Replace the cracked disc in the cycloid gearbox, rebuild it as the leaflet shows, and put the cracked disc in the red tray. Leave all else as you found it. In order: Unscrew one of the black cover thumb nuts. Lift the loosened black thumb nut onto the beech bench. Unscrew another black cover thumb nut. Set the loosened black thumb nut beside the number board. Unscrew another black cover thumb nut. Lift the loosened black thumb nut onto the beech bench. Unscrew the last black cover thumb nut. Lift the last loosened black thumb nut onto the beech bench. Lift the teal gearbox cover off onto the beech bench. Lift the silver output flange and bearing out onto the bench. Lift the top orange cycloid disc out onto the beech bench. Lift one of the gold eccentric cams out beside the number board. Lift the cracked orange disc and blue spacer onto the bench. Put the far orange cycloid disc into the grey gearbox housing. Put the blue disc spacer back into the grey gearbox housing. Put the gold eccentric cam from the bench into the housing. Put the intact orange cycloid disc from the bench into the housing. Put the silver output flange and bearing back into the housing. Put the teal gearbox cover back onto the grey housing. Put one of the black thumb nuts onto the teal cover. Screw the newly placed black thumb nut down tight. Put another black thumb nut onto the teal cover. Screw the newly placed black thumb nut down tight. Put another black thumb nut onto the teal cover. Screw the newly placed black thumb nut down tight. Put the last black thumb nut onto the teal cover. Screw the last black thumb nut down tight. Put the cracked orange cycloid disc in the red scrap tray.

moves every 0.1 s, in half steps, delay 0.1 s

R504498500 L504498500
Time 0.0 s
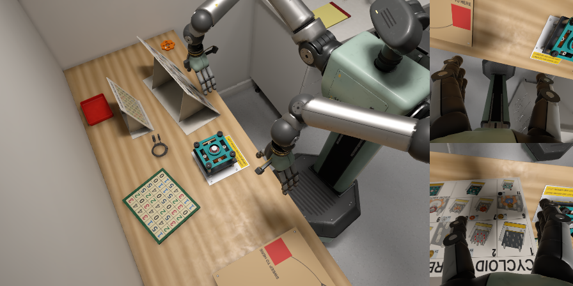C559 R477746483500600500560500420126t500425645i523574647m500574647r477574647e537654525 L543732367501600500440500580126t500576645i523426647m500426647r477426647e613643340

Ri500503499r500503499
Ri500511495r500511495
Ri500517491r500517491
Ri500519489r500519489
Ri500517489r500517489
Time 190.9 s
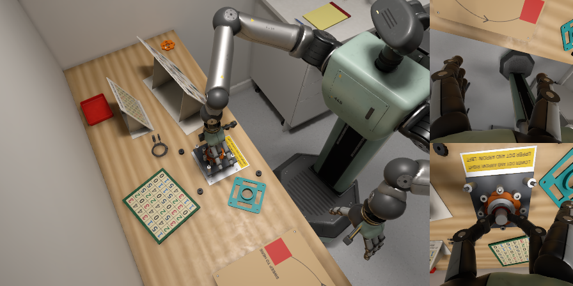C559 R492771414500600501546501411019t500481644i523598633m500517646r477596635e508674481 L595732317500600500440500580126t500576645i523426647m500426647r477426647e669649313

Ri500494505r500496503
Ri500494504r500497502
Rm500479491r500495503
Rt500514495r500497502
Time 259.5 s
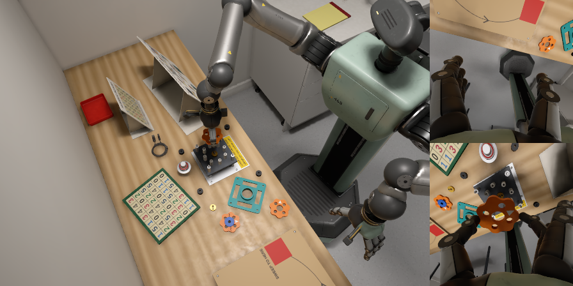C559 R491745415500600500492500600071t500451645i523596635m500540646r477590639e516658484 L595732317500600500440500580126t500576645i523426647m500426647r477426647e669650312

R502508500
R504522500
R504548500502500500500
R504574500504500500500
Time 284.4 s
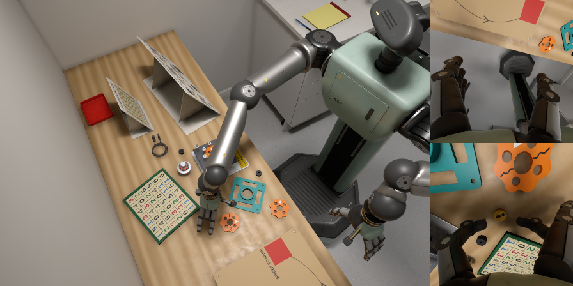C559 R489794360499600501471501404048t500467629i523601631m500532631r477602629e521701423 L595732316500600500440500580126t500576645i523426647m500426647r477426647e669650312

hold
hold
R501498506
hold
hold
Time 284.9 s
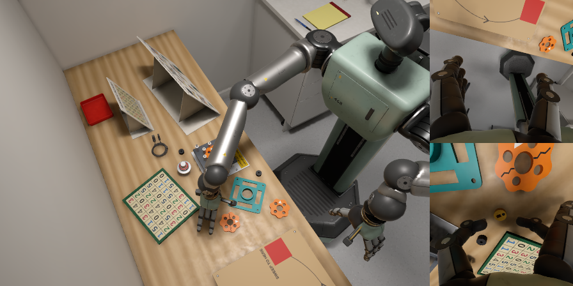C559 R489794360499600501471501404048t500467629i523601631m500532631r477602629e521701423 L595732316500600500440500580126t500576645i523426647m500426647r477426647e669650312

hold
R501510506498504500500t500502500i500502498m500497500
R501524506498508500500t500504500m500495500
R502530504
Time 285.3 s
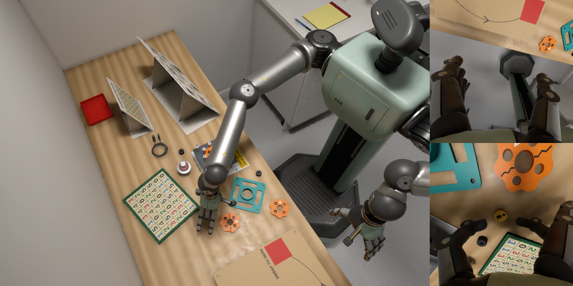C559 R488796361499600501469500405046t500467629i523600631m500531631r477602629e520702424 L595732316500600500440500580126t500576645i523426647m500426647r477426647e669650312

R502526502500502500500t500504500m500495500
R502514504t500503499m500497499
Rt500507498i500500499m500491496r500498502
Rt500500499i500503497m500499500r500500499
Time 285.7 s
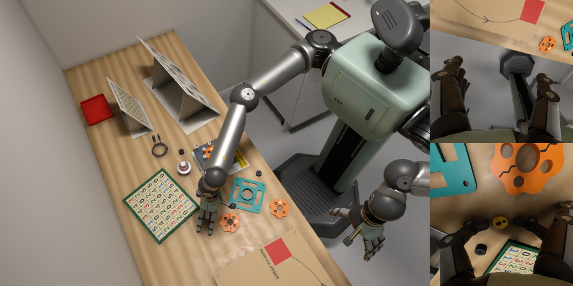C559 R488800360499600501468500405037t500471629i523600632m500526630r477602629e521705423 L595732316500600500440500580126t500576645i523426647m500426647r477426647e669650312

R502500504t500504499i500501499m500493498r500499501
Rt500499501i500503497m500501502r500501499
Rt500503501i500503497m500497501
Rt500504501m500497502r500502498
Rt500505500m500496500
Rt500505500m500495500
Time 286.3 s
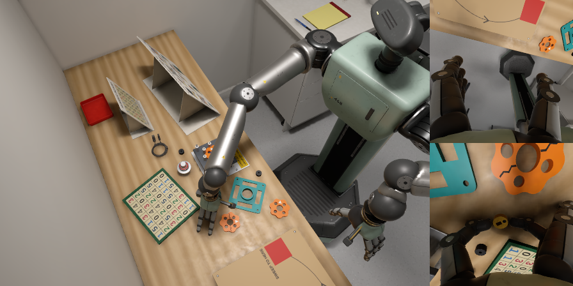C559 R488800361499600500468500405028t500475629i523599632m500520630r477601631e521705423 L595732316500600500440500580126t500576645i523426647m500426647r477426647e669650312

Rt500504500m500495500
Rt500499499m500499499
Rt500501499i500502498m500496498r500501499
Rt500503498i500499501m500493496r500498502
Rt500504498i500495504m500492496r500494505
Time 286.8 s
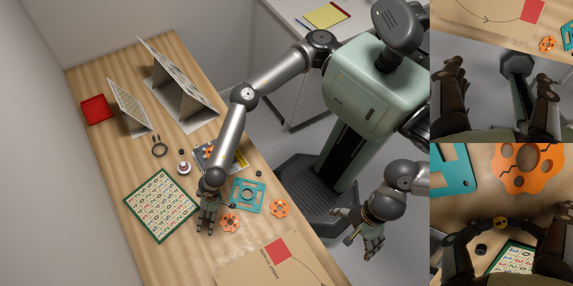C559 R488800360499600500468500405022t500477629i523599632m500517630r477600631e521705423 L595732316500600500440500580126t500576645i523426647m500426647r477426647e669650312

Rt500506498i500493505m500492497r500492506
Ri500492506r500492506
Rr500492506
Ri500493505m500492497
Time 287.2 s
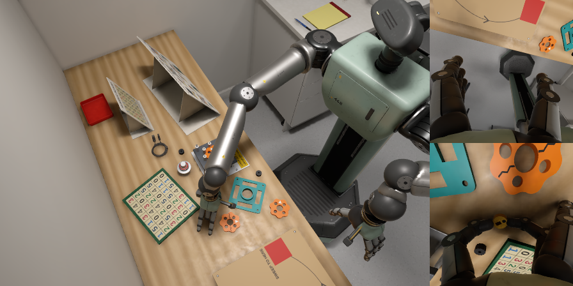C559 R488800360499600500468499405020t500478629i523596635m500516630r477596635e520705424 L595732316500600500440500580126t500576645i523426647m500426647r477426647e669650312

hold
hold
R503496508
R503492508i500493505m500492496r500493505
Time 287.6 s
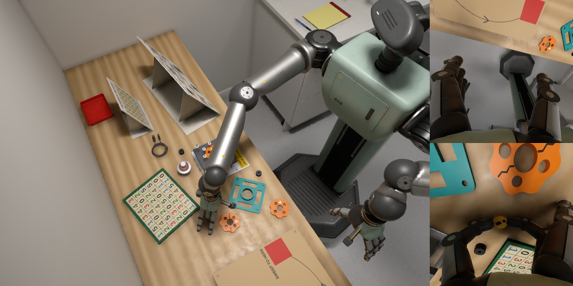C559 R488800360499600499468499405020t500478629i523595636m500516631r477595636e520705424 L595732316500600500440500580126t500576645i523426647m500426647r477426647e669650312

R503488506
R504486504i500493504
Rt500504498i500495503m500494497
Rt500503499m500497499r500500499
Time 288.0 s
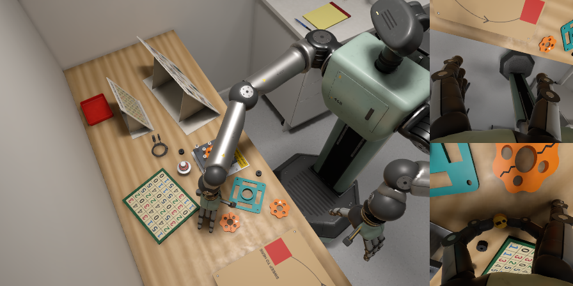C559 R489798361499600500468500405020t500478629i523587641m500516631r477589640e520704424 L595732316500600500440500580126t500576645i523426647m500426647r477426647e669650312

Ri500499500r500502498
R500496504i500500499r500502498
Ri500503498m500496498r500504497
Ri500506497r500505496
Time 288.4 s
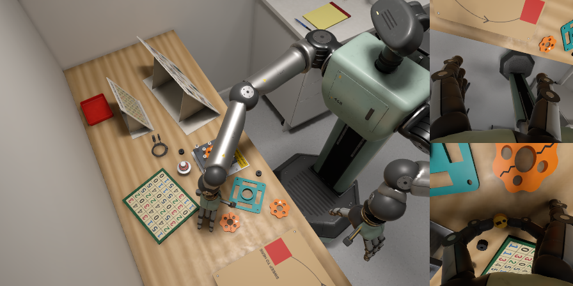C559 R488798361499600501468500405021t500478629i523585641m500517631r477590639e520703424 L595732316500600500440500580126t500576645i523426647m500426647r477426647e669650312

Ri500506497r500505496
Ri500505496r500505496
Ri500504497r500505496
Ri500505497r500505496
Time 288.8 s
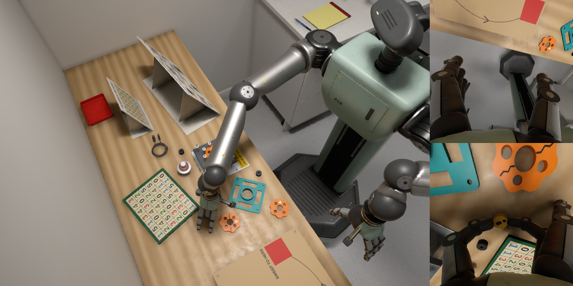C559 R488798361499600501468501405021t500478629i523592638m500517631r477596634e520703424 L595732316500600500440500580126t500576645i523426647m500426647r477426647e669650312

Ri500505496
Ri500504497
hold
hold
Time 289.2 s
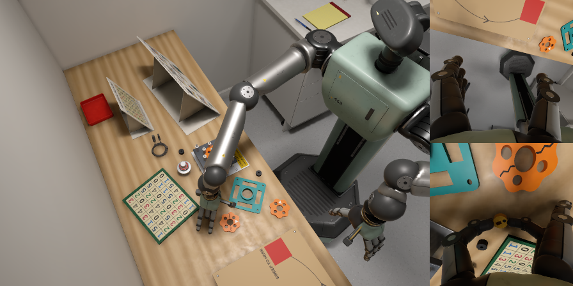C559 R488798361499600501468500405021t500478629i523596635m500517631r477600631e520703424 L595732316500600500440500580126t500576645i523426647m500426647r477426647e669650312

R503476506500496500500i500504496r500503498
R503450510500492500500i500504496e491460509
R502426526500488500500i500504496r500503498e483436529
R504418545500486500500i500504496e477422548
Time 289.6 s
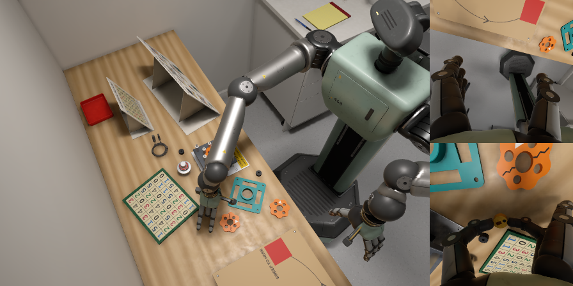C559 R489791362499600501472501404021t500478629i523598634m500517631r477603629e519699425 L595732316500600500440500580126t500576645i523426647m500426647r477426647e669650312

R504422563500484500500e474424566
R505432577500484498500e473438578
R506444585500482498500e474454586
R506454591500482500500e478460588
